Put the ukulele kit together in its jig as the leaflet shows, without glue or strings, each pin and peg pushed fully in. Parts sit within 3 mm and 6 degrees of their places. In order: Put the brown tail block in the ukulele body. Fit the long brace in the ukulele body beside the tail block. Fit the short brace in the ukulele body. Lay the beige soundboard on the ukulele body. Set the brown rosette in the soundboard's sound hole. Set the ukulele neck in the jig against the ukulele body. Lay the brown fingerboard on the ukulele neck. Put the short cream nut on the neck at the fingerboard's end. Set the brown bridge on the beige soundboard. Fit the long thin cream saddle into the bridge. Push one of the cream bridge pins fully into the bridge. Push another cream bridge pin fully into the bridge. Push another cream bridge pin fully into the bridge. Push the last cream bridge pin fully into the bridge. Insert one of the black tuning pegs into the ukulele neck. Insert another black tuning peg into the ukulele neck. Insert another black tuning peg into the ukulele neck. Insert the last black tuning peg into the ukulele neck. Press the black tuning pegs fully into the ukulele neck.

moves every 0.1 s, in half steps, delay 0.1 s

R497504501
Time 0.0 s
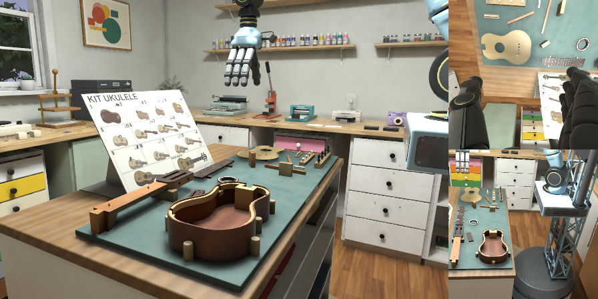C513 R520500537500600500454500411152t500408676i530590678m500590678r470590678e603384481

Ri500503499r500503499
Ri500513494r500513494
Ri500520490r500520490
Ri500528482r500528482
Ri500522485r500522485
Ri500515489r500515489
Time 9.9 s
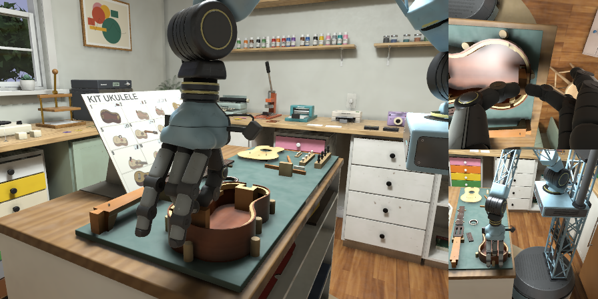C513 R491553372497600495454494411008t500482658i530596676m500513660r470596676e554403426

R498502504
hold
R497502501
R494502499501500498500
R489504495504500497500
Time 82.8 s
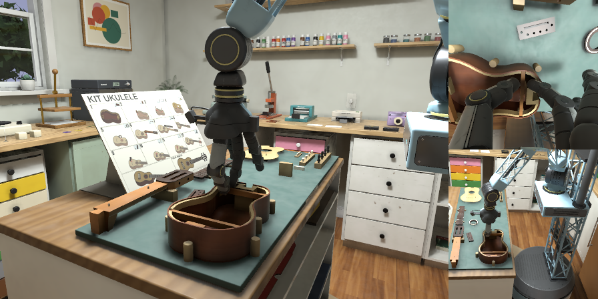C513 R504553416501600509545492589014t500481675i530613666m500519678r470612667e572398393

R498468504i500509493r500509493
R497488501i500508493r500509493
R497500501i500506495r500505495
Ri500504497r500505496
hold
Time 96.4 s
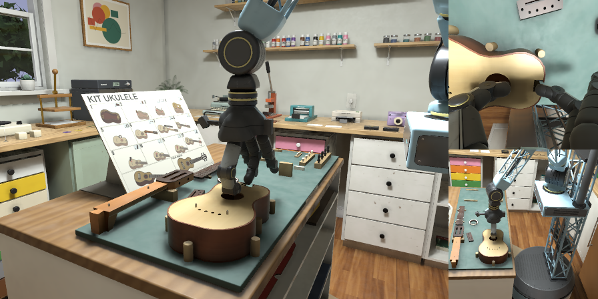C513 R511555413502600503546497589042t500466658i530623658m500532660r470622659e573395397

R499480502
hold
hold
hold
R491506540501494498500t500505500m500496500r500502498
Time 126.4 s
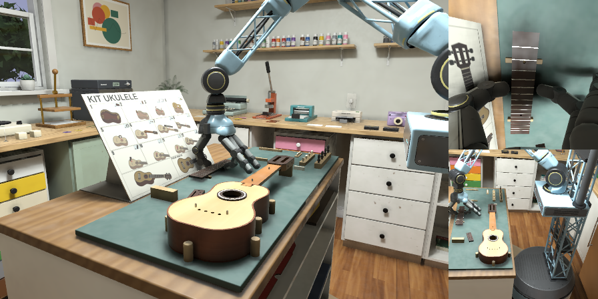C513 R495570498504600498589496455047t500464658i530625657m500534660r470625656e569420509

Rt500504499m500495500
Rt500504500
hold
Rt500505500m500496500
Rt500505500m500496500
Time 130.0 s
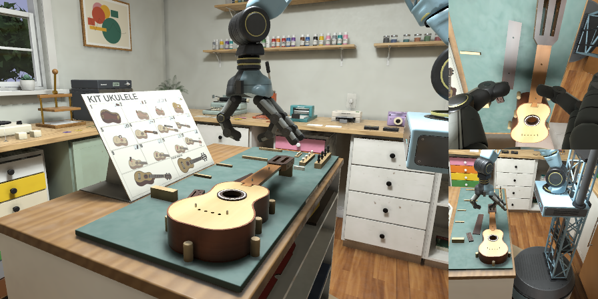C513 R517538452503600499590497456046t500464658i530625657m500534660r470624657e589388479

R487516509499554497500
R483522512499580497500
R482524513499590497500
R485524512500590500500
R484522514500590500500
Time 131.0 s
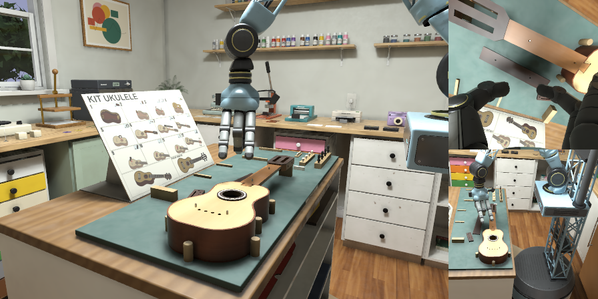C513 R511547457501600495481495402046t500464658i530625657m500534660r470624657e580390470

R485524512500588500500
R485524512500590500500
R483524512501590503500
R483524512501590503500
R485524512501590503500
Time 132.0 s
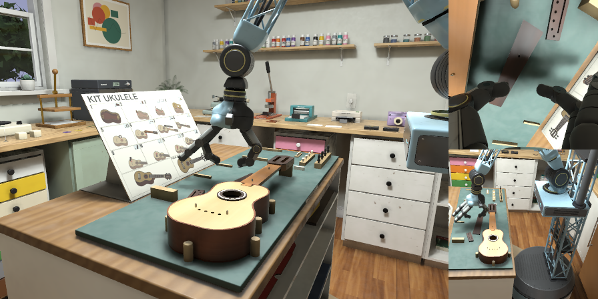C513 R504558463493600501403493524046t500464658i530625657m500534660r470624657e566394451

R492548507502540501500
R496538504502514501500
R497522501
R498508499
hold
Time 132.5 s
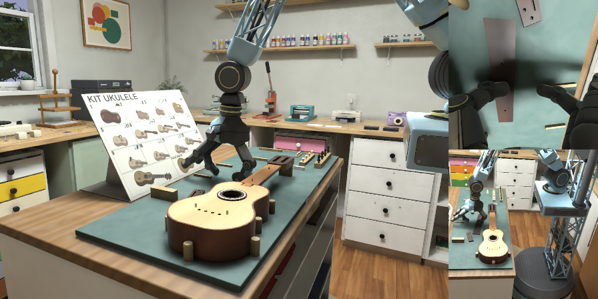C513 R502567464493600505417492555046t500464658i530625657m500534660r470624657e557400445

hold
R499506502
R501510503
R500514504502500501500
R498514504
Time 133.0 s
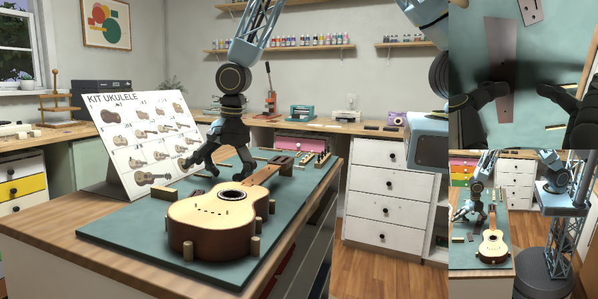C513 R502568464493600505417491555046t500464658i530625657m500534660r470624657e557400445

R497514501
R499504502
R496502503t500499501
Rt500499502
hold
hold
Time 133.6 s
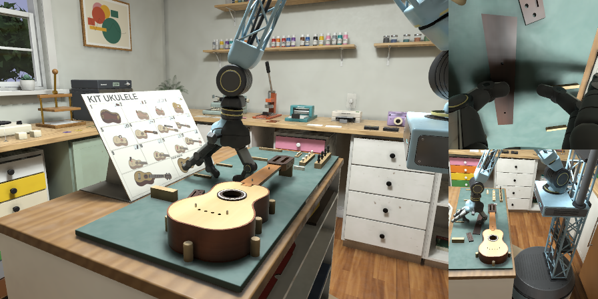C513 R502569464493600506417491555047t500464657i530625657m500534660r470624657e556401444

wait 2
R496504507
R496504516
R493504523
R490504524
R486504522
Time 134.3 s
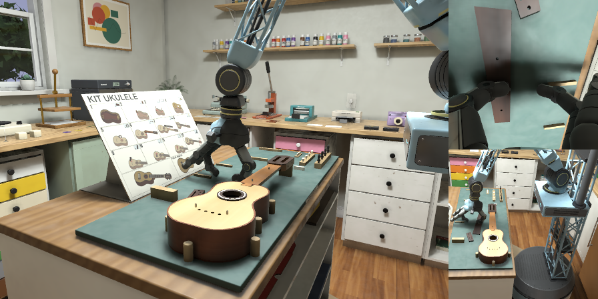C513 R501569468493600506417491555047t500463658i530625657m500534660r470624657e556401446

R486504522
R485504521
R486504520
R489504512
Rt500501499
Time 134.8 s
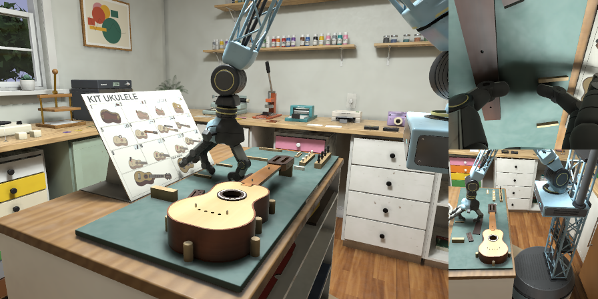C513 R498569472493600506417491555047t500463659i530625657m500534660r470624657e555402449

hold
R497502501
R499504502
R506494496498500499500
R515482488496502498500
R526482480496502496500
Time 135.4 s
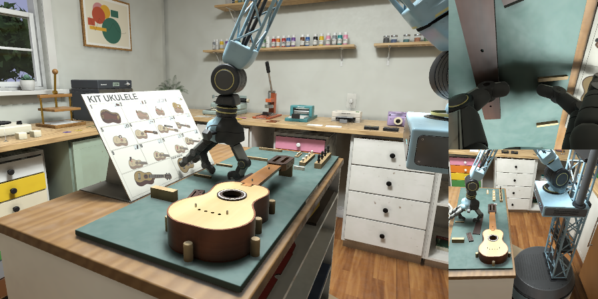C513 R499568472493600505417491555046t500464658i530625657m500534660r470624657e555402450

R536494473495500493500
R528504480
R513504493
hold
hold
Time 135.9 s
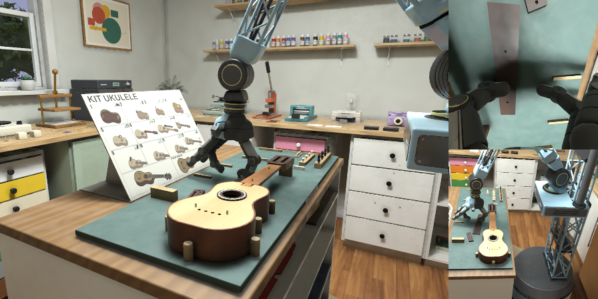C513 R506566468496600503417495555046t500464658i530625657m500534660r470624657e559398449

R502502501507520495500e512486459
R509500500515540492500e505488428
R511500496520550488500e501492418
R513500500521552486500e500498421
R512500504522552484500e492506422
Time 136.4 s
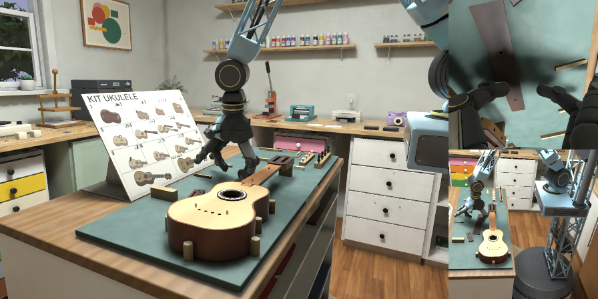C513 R508565468504599513434493575046t500464658i530625657m500534660r470624657e557399440

R511500501521552481500e488512422
R511500501519552480500
R514502503517552480500
R524506497514554478500
R534512490512552477500
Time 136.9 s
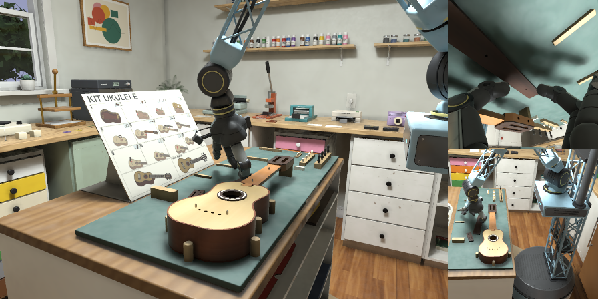C513 R512564468527594521473487595046t500464658i530625657m500534660r470624657e550406425

R532522489509542482500
R522528491505528489500
R512524495501514494500
hold
R499504502
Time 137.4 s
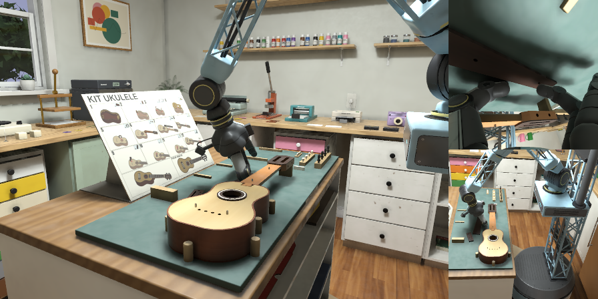C513 R519569466542589516499483598046t500464658i530625657m500534660r470624657e543414421

hold
R496502503500498500500
R492506507500492500500
R485508512500486500500
R479508514501478503500
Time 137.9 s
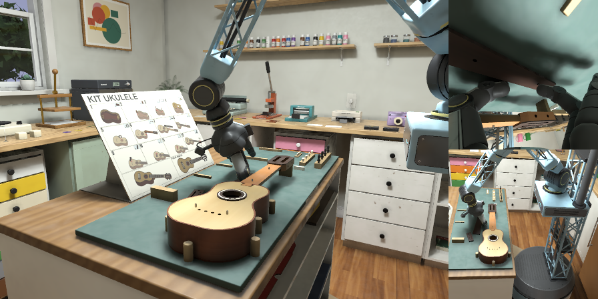C513 R518569467542589518495483598046t500464658i530625657m500534660r470624657e543415421

R475504514499470506500
R476504512498464508500
R475504510497462510500
R477504506496462512500
R478502504496462512500t500499501
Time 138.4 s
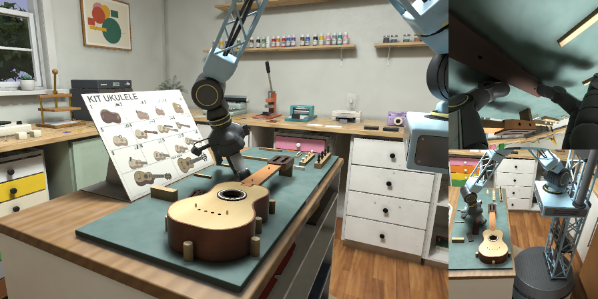C513 R512569470530592526468484593046t500464657i530625657m500534660r470624657e544413421

R480502503496462512500
R481504502495462511500
R484504501493462510500
R482504500492462512500
R482504500492462512500
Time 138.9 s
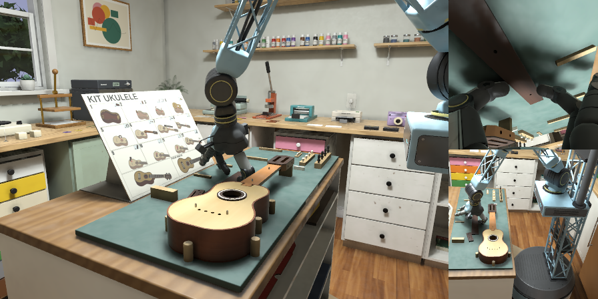C513 R507569470512595528440484578047t500464658i530625657m500534660r470624657e549407424

R483504498491462509500
R485504499489462508500
R485504499489462508500
R486504497489464508500
R487504495487464507500
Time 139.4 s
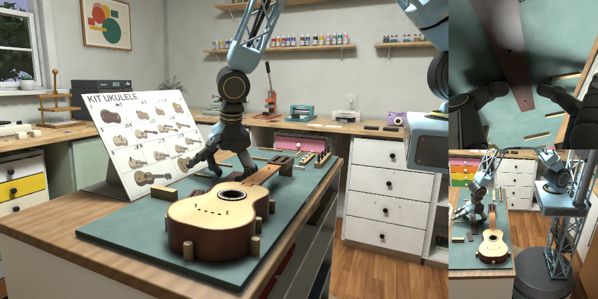C513 R504570469496598521418485555047t500464658i530625657m500534660r470624657e553403434

R487504495486462506500
R486504497487462504500
R487504495487462504500t500500499
R487504495487464504500e534484566
R491504500489478504500e529484540
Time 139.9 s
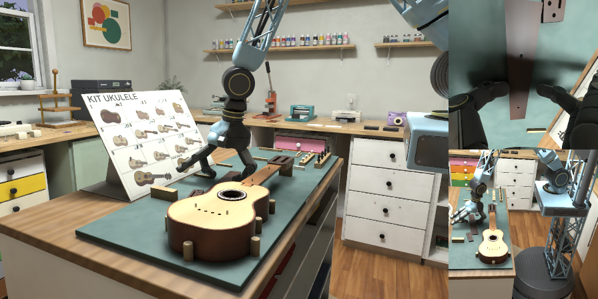C513 R500570466487599508404485525047t500464658i530625657m500534660r470624657e558401453

hold
hold
R499502502498500499500t500500501
hold
hold
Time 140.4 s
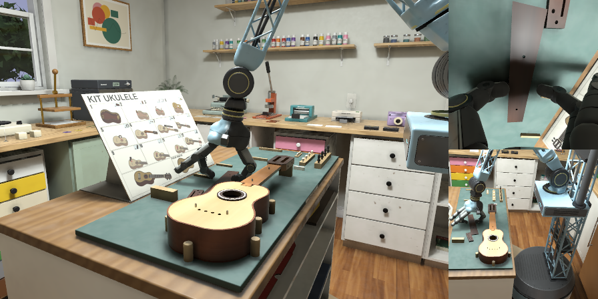C513 R500570466486599503403486520047t500463658i530625657m500534660r470624657e559401459

R497504492498504495500
R497506485497510487500
R496508482497512485500
R497510483496510487500
R498508490497506492500
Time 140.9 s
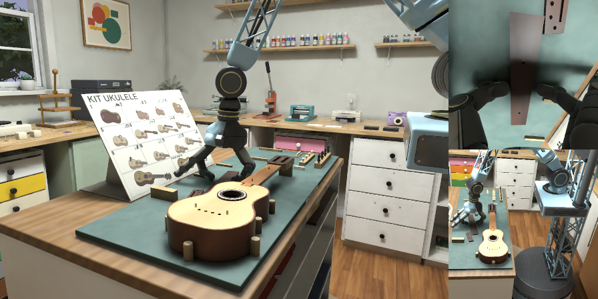C513 R500571463494600502404493526047t500463658i530625657m500534660r470624657e557402458

R497506496
hold
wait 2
Rt500503500m500497500
Rt500504500m500495500
hold
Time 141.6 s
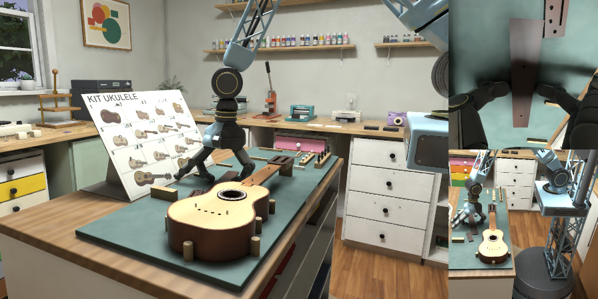C513 R500571462496600502404496528046t500464658i530625657m500534660r470624657e556403458

Rt500504500m500495500
Rt500506500m500495500
Rm500495500
Rm500499500
Rt500501499i500499501m500496498r500499501
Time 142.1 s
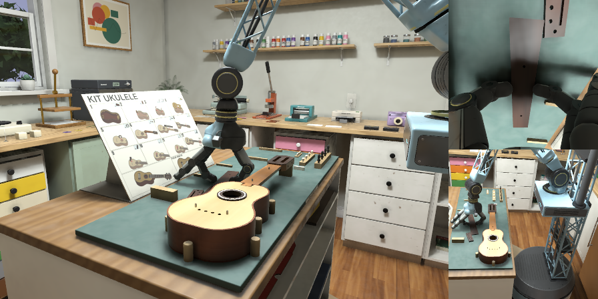C513 R500571462496600502404496528034t500469658i530625657m500527660r470624657e556403458

R497506501i500497503m500495498r500495505
Ri500495504r500493506
Rt500503499i500495504m500495499r500493506
Ri500496503r500496503
Ri500494504r500496503
hold
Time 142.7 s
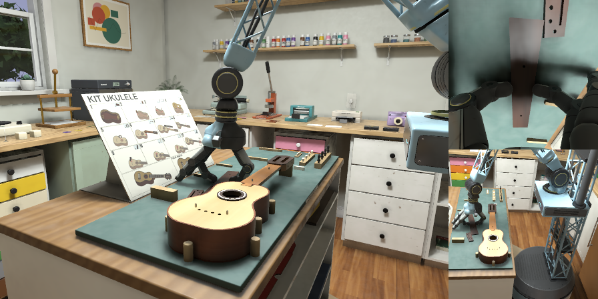C513 R500571462496600502404496528034t500469658i530619662m500526659r470617663e556403458

Ri500495504r500496502
hold
hold
R499500502
R499494502
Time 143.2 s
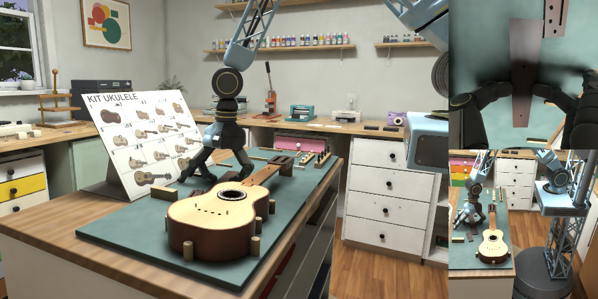C513 R500571462496600502404496528034t500469658i530613666m500526660r470612666e556403458

R499490502
R497486501t500504499i500499501m500494498r500498502
R497482501t500505498i500498501m500493497r500497502
R497478501i500497502m500492497r500496503
Rt500506498m500491497r500494504
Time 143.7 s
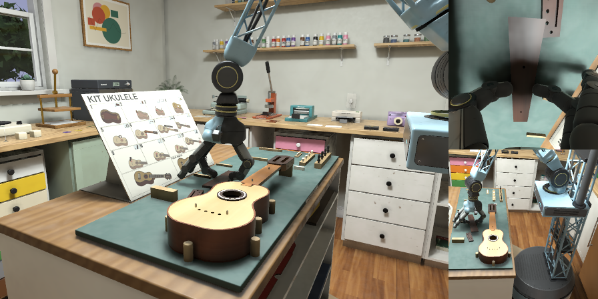C513 R500567462496600502404496528033t500470658i530611668m500526660r470611667e558401458

R497496501i500495503m500490496r500494504
Rt500507497i500495503m500489496r500493504
Rt500508497i500495503m500488495r500494503
R496502498i500494503m500487495r500494503
R482498486501504498500t500509496i500494503r500494503
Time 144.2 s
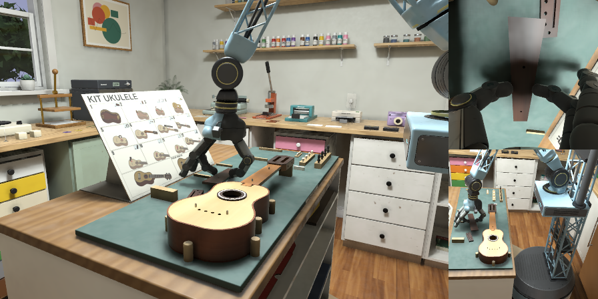C513 R500565462496600502404496528033t500470658i530606671m500526660r470602672e560400457

R465494471504508497500i500494503r500495503
R453492460506508496500i500493503m500487494r500496502
R449492459506508496500
R447490458506510496500
R449490459506510496500
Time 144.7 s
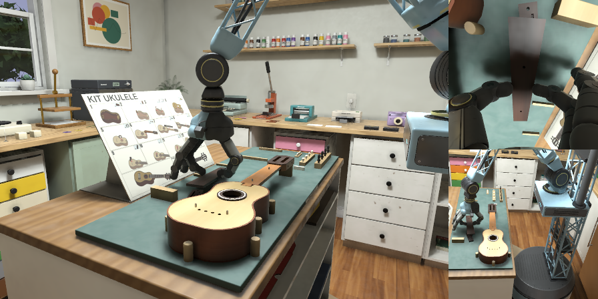C513 R491563454499600505406497534032t500470658i530596675m500526661r470596676e556401449

R449494454508508497500
R452496453509508496500
R454498450512508495500
R455500448514506494500i500499501r500499501
R456502446514506494500
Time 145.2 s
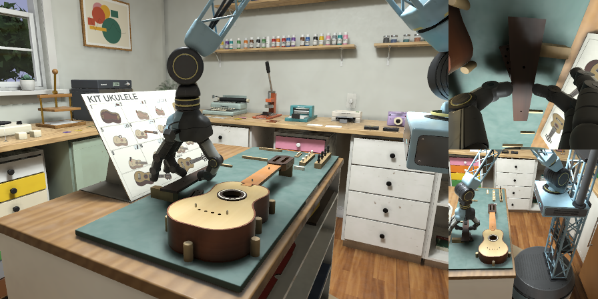C513 R479561442503599513409498541032t500470658i530596675m500526661r470596676e550406435

R456504446514506494500
R457508447515506492500
R460510446517504493500
R466514452515502492500
R473514460513500493500
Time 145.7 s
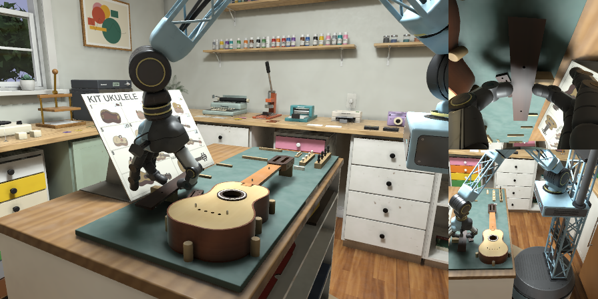C513 R469561428510596526411497545032t500470658i530595676m500526661r470595677e542416419

R484512478
R493506492
R500502500502500501500
hold
hold
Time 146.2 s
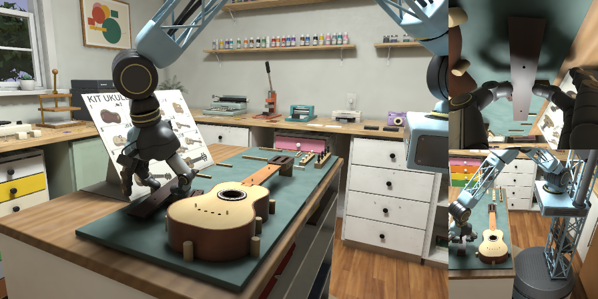C513 R467563424513594531411497545032t500470658i530595676m500526661r470595677e540421412

R496504503
R495506506
R495508506502500501500
R495510506
R496510503
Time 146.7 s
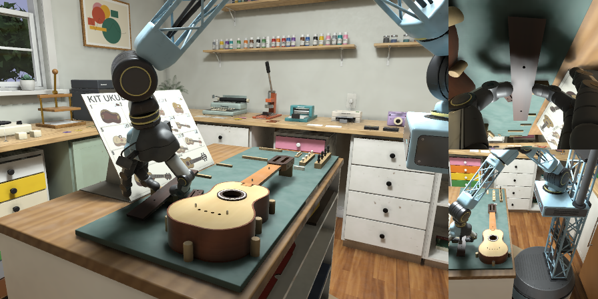C513 R467564425512594531411497545032t500470658i530595676m500526661r470595677e539421412

R496510503
R497508501
R499502502
hold
hold
R497504501
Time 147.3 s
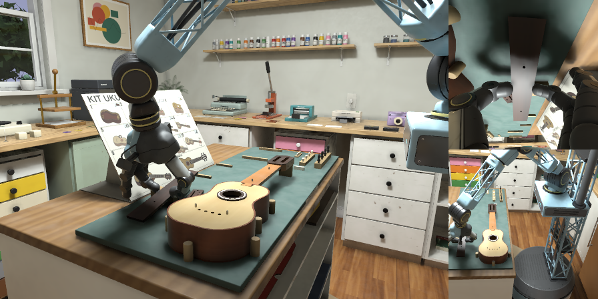C513 R467564425512594532411496545033t500470658i530595676m500526661r470595677e539422411

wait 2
Rt500508497
Rt500504499m500494498
Rt500499500m500499500
Rm500501500
hold
Rt500498500m500502500
Rt500496500i500512494m500505500r500512493
Rt500495500i500517491m500506500r500517491
Rt500497500i500521487r500517490
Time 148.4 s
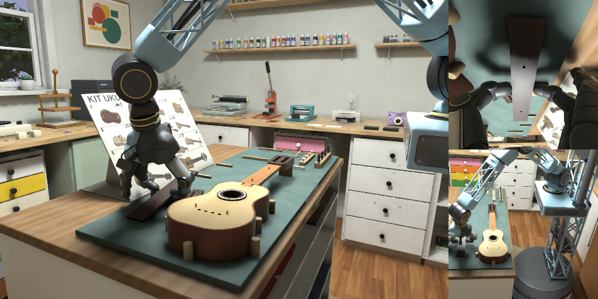C513 R466564425512594532411496545038t500467658i530600674m500529661r470600674e539422411

Ri500518487m500503499r500516489
Ri500513490m500501499r500512491
Ri500509493r500511491
Rr500507494
Ri500502498
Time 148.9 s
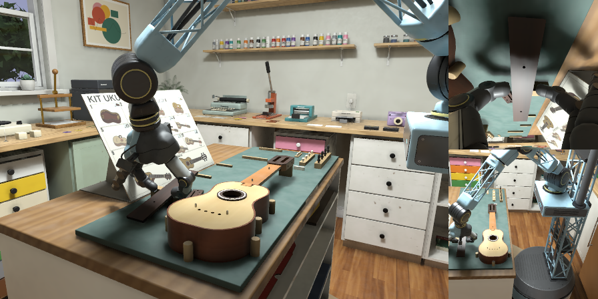C513 R466564425512594532411496545044t500465658i530624658m500533660r470621660e539422411

hold
Rr500501499
R497482501i500503497
R497452501
R497430501
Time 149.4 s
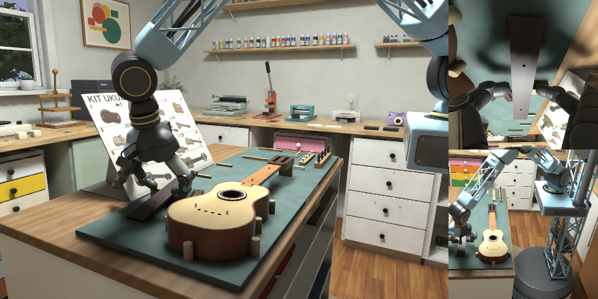C513 R466562425512594532411496545044t500465658i530621660m500533660r470624657e539422412

R499430502
R497454501
R497482501i500504496
hold
hold
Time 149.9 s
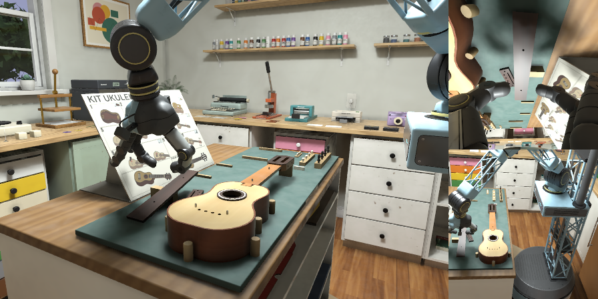C513 R466549425512594532411496545044t500465658i530622659m500533660r470624657e545414413

Ri500503497
R499502502t500497503i500501499m500503503r500498502
Rt500485513i500494504m500516513r500490508
Rt500465520i500482512m500538519r500478516
Rt500454516i500473515m500547515r500471518
Rt500461508i500479511m500541506r500475514
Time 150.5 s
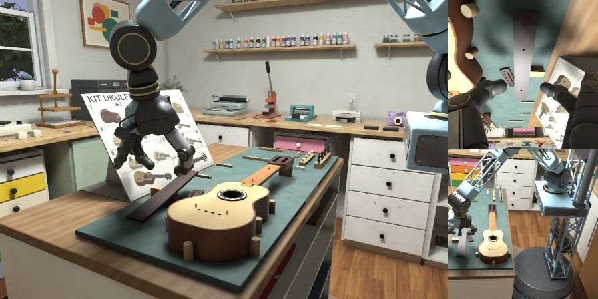C513 R467549425512594532411496545073t500452670i530613667m500549673r470616664e545414413

hold
Rt500485497i500496501m500509498
hold
Rt500496498i500499500
R501496507500490504500t500501499i500496500m500497500r500495500
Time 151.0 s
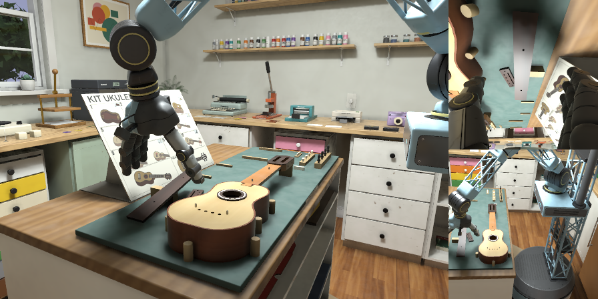C513 R467549425512594532411496545152t500410677i530591678m500589678r470591678e545414413

R506488514501476512500t500506499i500493500m500494500r500492500
R514480521502468519500t500509500i500490500m500491500r500490500
R516478522501466521500t500511500i500490500m500490500r500490500
R515480523499464520500t500510500i500489500m500489500r500490500
R513480522496464521500t500508500i500489500m500489500r500489500
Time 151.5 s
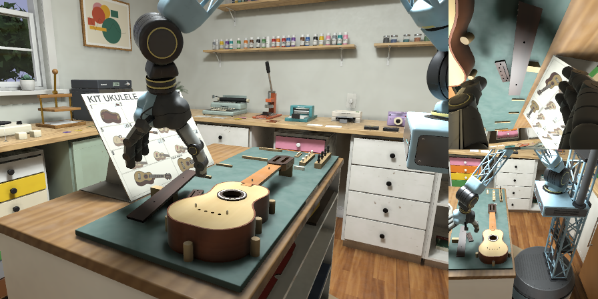C513 R469546428495594533405486527139t500418676i530580679m500580678r470580678e554405414

R514480525496464521500t500506500i500489500m500489500r500489500
R514480525496466521500t500506500i500489500m500489500r500489500
R514480525495466520500t500506500i500489500m500489500r500489500
R513480527493466519500t500507500i500489500m500488500r500488500
R513482527493464519500t500508499i500489500m500488500r500488500
